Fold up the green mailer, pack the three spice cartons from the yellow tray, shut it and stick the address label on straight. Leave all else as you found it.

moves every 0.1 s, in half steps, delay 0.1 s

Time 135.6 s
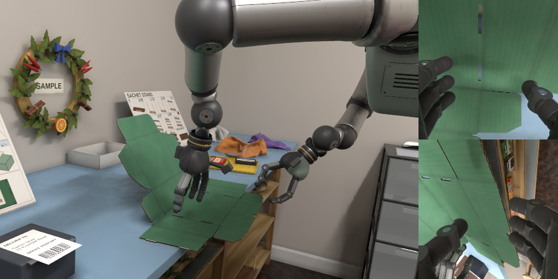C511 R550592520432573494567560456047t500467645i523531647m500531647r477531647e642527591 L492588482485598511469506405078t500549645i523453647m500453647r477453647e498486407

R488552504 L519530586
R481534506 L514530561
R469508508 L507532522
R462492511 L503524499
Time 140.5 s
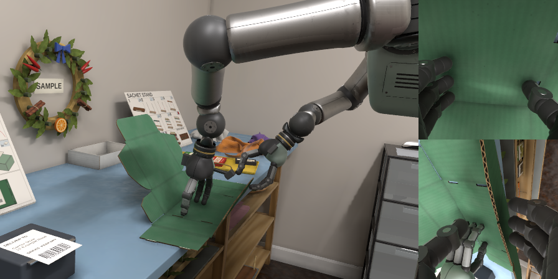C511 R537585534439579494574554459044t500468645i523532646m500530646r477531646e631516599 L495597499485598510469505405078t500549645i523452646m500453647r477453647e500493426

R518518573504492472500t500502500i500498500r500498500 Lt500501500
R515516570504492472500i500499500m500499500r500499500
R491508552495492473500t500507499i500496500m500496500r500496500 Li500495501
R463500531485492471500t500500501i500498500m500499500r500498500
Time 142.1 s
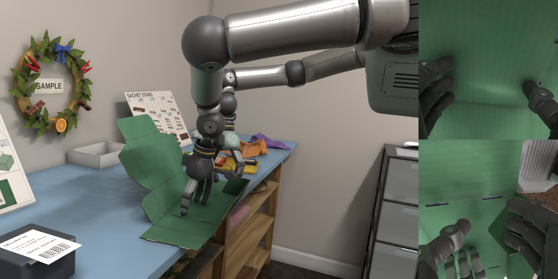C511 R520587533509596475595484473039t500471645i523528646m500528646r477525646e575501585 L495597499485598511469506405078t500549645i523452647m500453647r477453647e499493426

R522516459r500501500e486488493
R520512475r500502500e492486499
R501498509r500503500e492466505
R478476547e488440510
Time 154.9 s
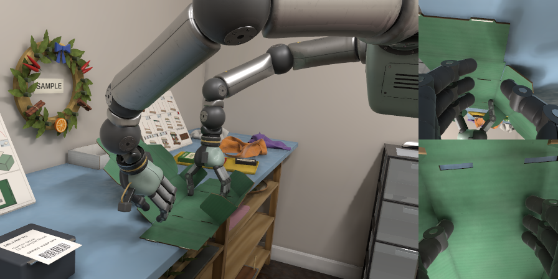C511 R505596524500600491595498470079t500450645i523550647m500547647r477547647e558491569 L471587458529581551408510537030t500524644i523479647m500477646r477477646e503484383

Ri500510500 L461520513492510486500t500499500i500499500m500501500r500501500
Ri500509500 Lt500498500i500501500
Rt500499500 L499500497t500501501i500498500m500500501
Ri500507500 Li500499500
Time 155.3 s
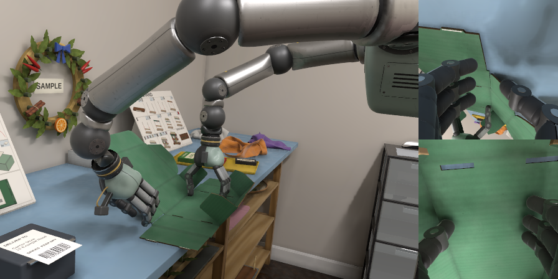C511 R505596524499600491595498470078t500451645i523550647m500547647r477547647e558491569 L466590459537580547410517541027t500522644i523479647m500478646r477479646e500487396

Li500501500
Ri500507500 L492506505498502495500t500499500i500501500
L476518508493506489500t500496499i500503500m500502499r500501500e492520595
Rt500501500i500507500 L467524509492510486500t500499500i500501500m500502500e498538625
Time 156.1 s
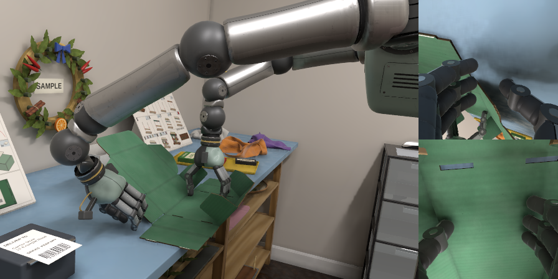C511 R505597524499600490595498470079t500450645i523550646m500547647r477547647e558491569 L460595465548578540416528546024t500522645i523480647m500480647r477479646e500496422

Ri500504501 L520504537e504506517
Ri500504501 L524500539e503502514
Rt500502500i500504501 L526494533
Ri500503501 L538482512502496505500
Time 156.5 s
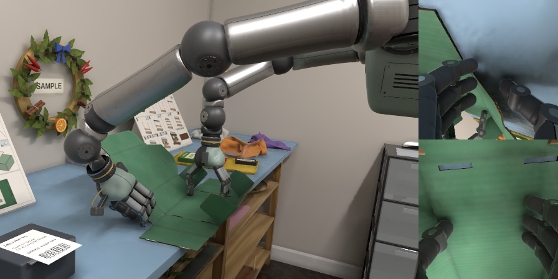C511 R505597524500600490595497470079t500450645i523549646m500547647r477547647e558491569 L464595473547578540416527546024t500522645i523480647m500480647r477480646e500494423

L548472492503494510500e487464397
Rt500502501 L551462483505494510500
Ri500502502 L554466486505494510500
L558476494504490517500
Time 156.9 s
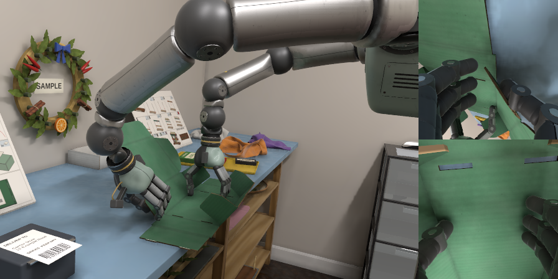C511 R505597524500600491595497470079t500450644i523549646m500547647r477547647e558491569 L473590471540580544412521542025t500523645i523480647m500480647r477480646e499488405

Rt500503501i500502502 L559484503507486522500
Ri500501501 L560488512505484526500
L558490522503484527500
L551490534497486526500t500498499
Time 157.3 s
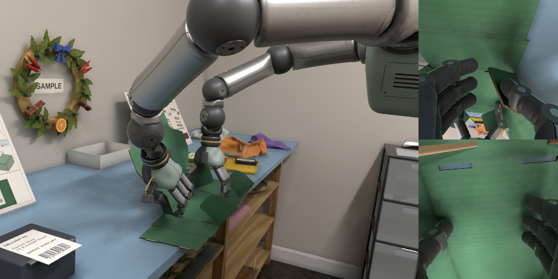C511 R505596524500600491595497470080t500449645i523549647m500547647r477547647e558491569 L486587473518584550405501531026t500523645i523480647m500480647r477480646e506487379

Rt500504501i500501501 L541490545489488524500
L527492555483492522500
Ri500501501 L512492558478496519500
Rt500505500 L497490559478496519500t500499500
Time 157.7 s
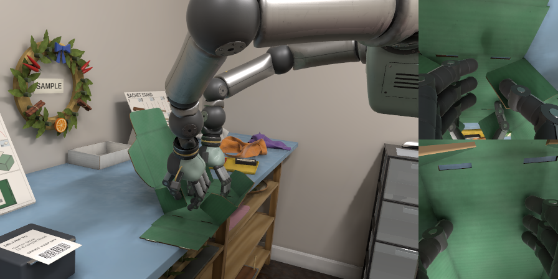C511 R505596524500600491595497470080t500450645i523549647m500547647r477547647e558491569 L492585483500591541404489526024t500522644i523480647m500480647r477480646e502486387

Ri500500501 L485490556481496516500
L474498552488498510500
Rt500505500i500499501 L467508548492500505500e488496577
L462512545492500504500
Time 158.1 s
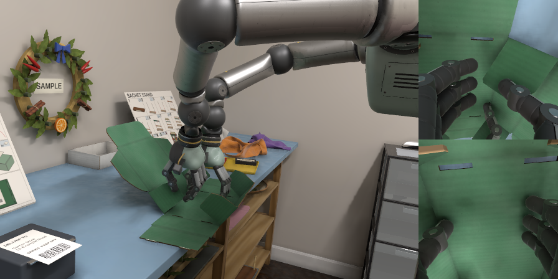C511 R505597524500600490595497470079t500450645i523549646m500547647r477547647e558491569 L486585494492595531405484525023t500521644i523480647m500480647r477480646e498485404

Ri500498501 L465512542494500504500t500501501
L475518533t500502501
L489516513
Ri500497501 L509490476
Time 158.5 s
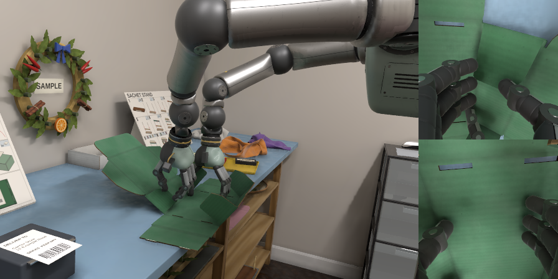C511 R505597524500600490595497470079t500450645i523549646m500547647r477547647e558491569 L481589501491596528405483526024t500521645i523480647m500480647r477480646e498486414

Rt500506501 L522466442503500497500
L517466421518502487500t500502500
Ri500496502 L510482412527504478500t500503500i500498500m500498500r500498501
L513490419524506477500t500502500
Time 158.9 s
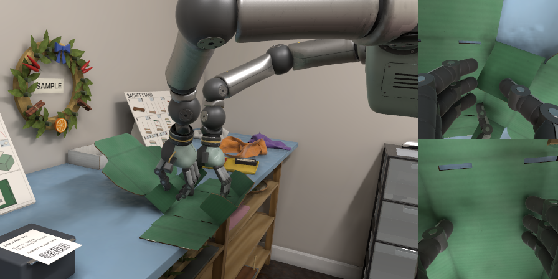C511 R505597524499600490595498470079t500450645i523549646m500547647r477547647e558491569 L484583488496593536404486525025t500522645i523480647m500480647r477479646e499484399

L523490434517506478500
Rt500507500 L528490442511508481500t500502500i500498500m500498500r500498500
Ri500496501 L526492448508506484500
Rt500507500 L516496468506504489500
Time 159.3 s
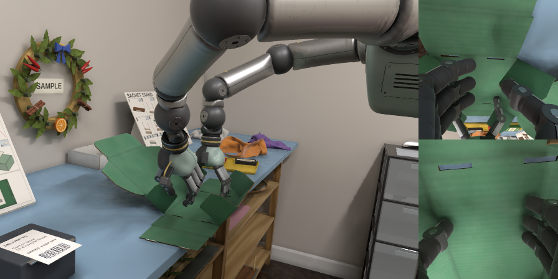C511 R505596524500600490595497470079t500450645i523549647m500547647r477547647e558491569 L489581474512588547404497529029t500524645i523477647m500477647r477477647e505485378

Rt500507500i500495501 L505498491501502496500
L501500503
Ri500495501
Rt500508500
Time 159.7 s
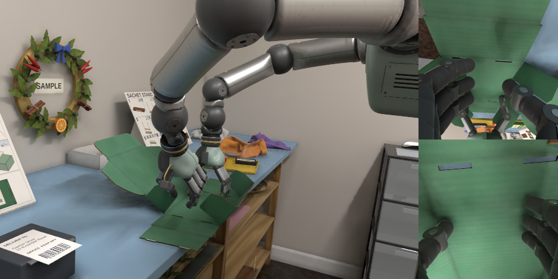C511 R505597524500600490595497470079t500450645i523549647m500547647r477547647e558491569 L490581471515586548405500530031t500525645i523477647m500477647r477477647e507484374

Ri500494501
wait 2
L506478500t500501500i500498500m500498500r500498500e498486499
Ri500493501 L513456499i500499500r500499500e502474490
L517446496t500504500i500496500m500496500r500496500
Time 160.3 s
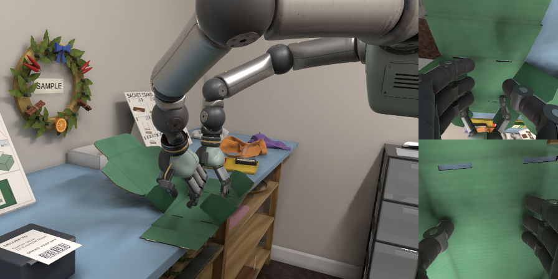C511 R505597524500600490595497470078t500451645i523549646m500547647r477547647e558491569 L490579471515587548405500530031t500526645i523476647m500476647r477476647e507483374

L522450498497500501500t500501500i500499500m500499500r500499500
Rt500507501 L546476515490500509500t500504500i500496500m500496500r500496500
Ri500493501 L571502533481498516500t500501500i500499500m500499500r500499500
Ri500492501 L586514543476498519500t500504500i500496500m500496500r500496500
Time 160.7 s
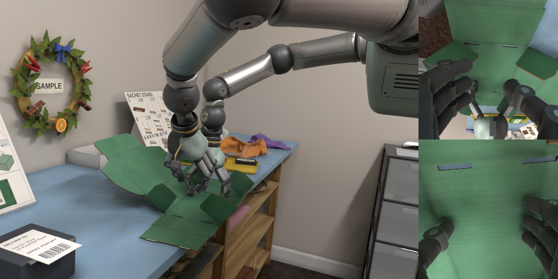C511 R505597524500600491595497470078t500451645i523549646m500547647r477547647e558491569 L496570471512588545405498530036t500528645i523474647m500474647r477474647e508479372

L586516543473498520500t500501500i500499500m500500499r500499500
L585518540473498520500t500504500i500496500m500496500r500496500
L585516540475498521500t500501500i500499500m500499500r500499500e465498651
L585516540475496521500t500504500i500496500m500496500r500496500
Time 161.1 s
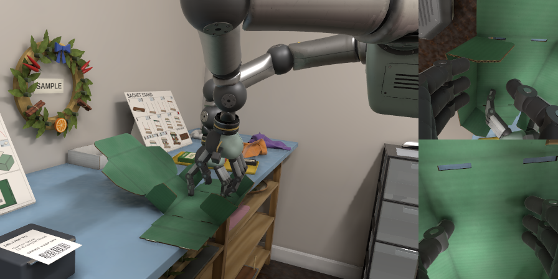C511 R505597524500600490595498470078t500451645i523548646m500547647r477547647e558491569 L515574480498596527405490529041t500530645i523471647m500471647r477471647e500480392

L580518538476496519500t500504500i500496500m500496500r500496500
L548530531485498511500e508508627
Ri500491501 L509542521e508510554
Ri500491502 L489546513
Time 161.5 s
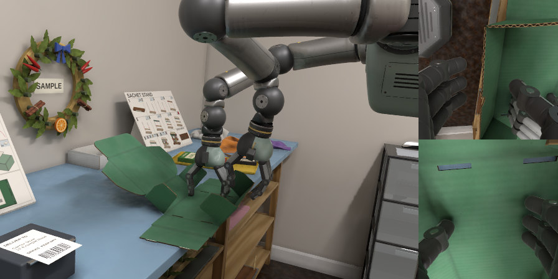C511 R505596524499599490595498470078t500451645i523548646m500547647r477547647e558491569 L530579487485598511406483530049t500534645i523467647m500467647r477467647e498480426

Rt500507500 L481544510
L474540512499500497500
L467530513498500493500
L466512511496500483500
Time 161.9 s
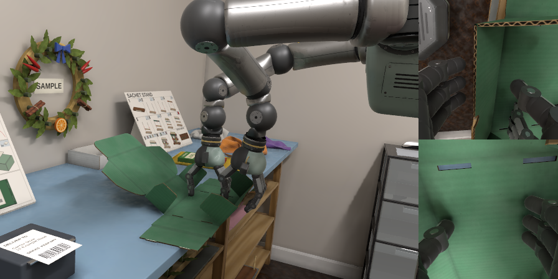C511 R505596524500600490595497470078t500451645i523548647m500547647r477547647e558491569 L525590490487599510406484530050t500535645i523466647m500467647r477466647e498486427

Ri500491501 L468500512491500473500
Rt500506500 L471498510488500468500
L471504508489500466500
Ri500491501 L473510509487500465500
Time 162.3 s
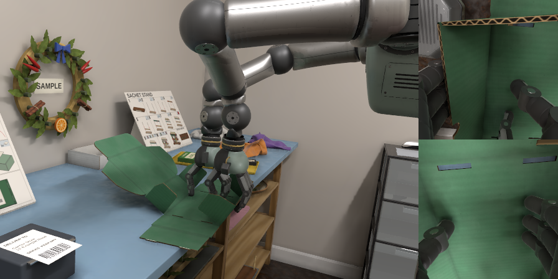C511 R505596524500600490595497470078t500451645i523548647m500547647r477547647e558491569 L519591492504600505405502530051t500535645i523466647m500466647r477466647e498485426

L476514508488500468500
L485516507493500478500
L492518504
L495518502m500501499r500502499
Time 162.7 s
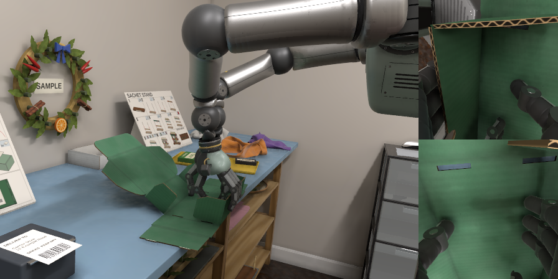C511 R505596524500600490595497470078t500451645i523548647m500547647r477547647e558491568 L514593494526597498408525530052t500535645i523465647m500465647r477465647e499488430

L495518502
Li500502499m500502499
Lt500504501r500503500
Lt500505501m500503500
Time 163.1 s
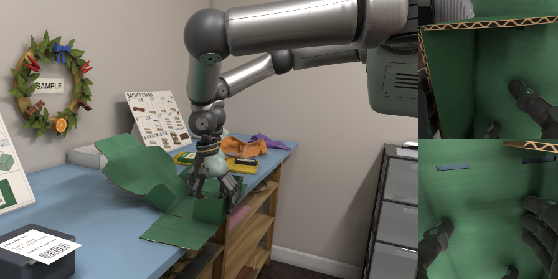C511 R505596524500600490595497470078t500451645i523547647m500547647r477547647e558491568 L513595494526597499408525530050t500532644i523465647m500464646r477464646e500489431

Ri500492501 Lr500504500
R506512500 L501510498t500506501m500503500
R504486501 L501514498t500507501i500503500m500503500
R499452504t500505501i500494501m500501500r500501500 L501516498t500508501m500503500
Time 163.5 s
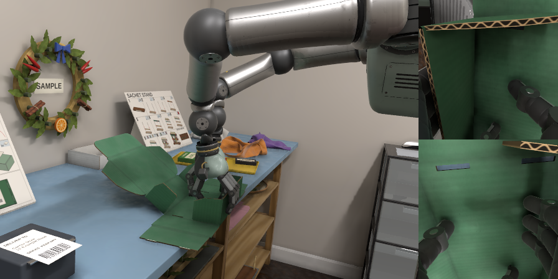C511 R506596524500600490595497470078t500451645i523547647m500547647r477547647e558491568 L513595494525597499408524530049t500532644i523465646m500465646r477465647e499489431

R499418508495500502500t500498500i500503500m500502500r500502500 L503516499
R507404515491500501500t500497500i500505499m500499500r500499500 Lt500511502m500504500r500504499
R511400521491500501500t500493500i500509499m500502500r500502500 Lt500512502
R512408524489500500500t500497500i500504499m500499500r500499500e531446542 Lt500513502
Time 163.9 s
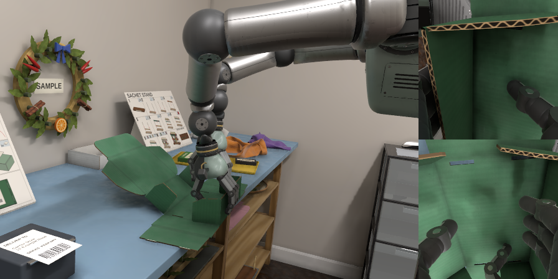C511 R506579526499599486595496470076t500454645i523544647m500548647r477548647e563481578 L513596494525597499408524530048t500531643i523465646m500466646r477466646e500489431

R510440531485502499500t500494500i500506500m500503500r500503500e532470540 Lt500513503r500504500
R508470541481506499500t500498500i500501500m500501500r500501500e537494544 Lt500514503i500503500
R510492548479508499500t500495500i500504500m500504500r500504500 Lt500515503m500503500
R506494551479508499500t500499500i500501500m500501500r500501500 Lt500515503
